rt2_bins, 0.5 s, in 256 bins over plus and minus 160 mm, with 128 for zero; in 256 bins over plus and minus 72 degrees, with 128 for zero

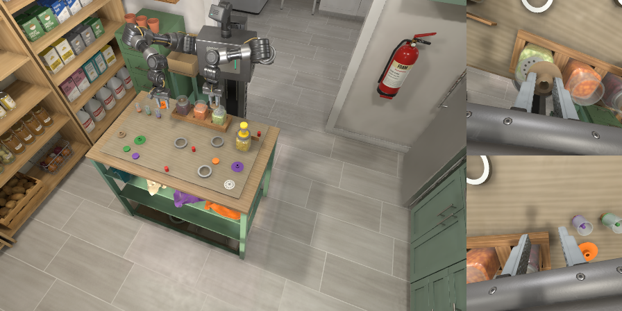R 505 -278 170, 4 0 -100, 1 -100 0, 42. L 453 26 213, 1 0 -100, -1 -100 0, 25. Base. Camera 1609 432 1341, -58 -15 -80, -24 97 -1

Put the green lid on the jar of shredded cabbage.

0 208 73 104 128 123 130 158 119 134 115 128 128 128 207 128 128 128
